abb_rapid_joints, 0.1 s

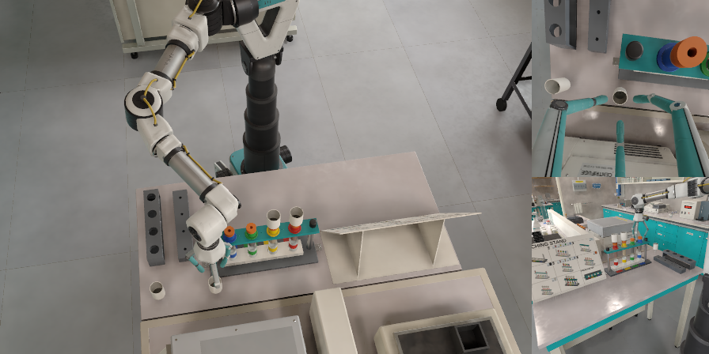R joints 85 52 -97 71 91 -79 -31, 645 -470 142, -1 0 -100, 64 77 0, 55, tips 0 -34 200, 29 18 200, -29 17 200. Torso joints 492. Base. Camera 1296 -630 1624, -50 25 -83, 44 90 1
MoveAbsJ [85.5,52.1,-97.4,71.4,90.5,-78.9,-30.9], vmax, fine, tool0;
g_MoveTo 55.5;
Set_thumb [0.0,-34.3,199.9];
Set_index [29.5,17.5,199.6];
Set_middle [-29.5,16.7,199.5];
Set_torso [492.1];
Set_base [0.0,0.0,0.0];

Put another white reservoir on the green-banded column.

MoveAbsJ [82.3,51.3,-97.4,70.1,89.3,-75.5,-31.1], vmax, fine, tool0;
g_MoveTo 55.8;
Set_thumb [0.0,-34.4,199.9];
Set_index [29.6,17.7,199.6];
Set_middle [-29.4,16.7,199.4];
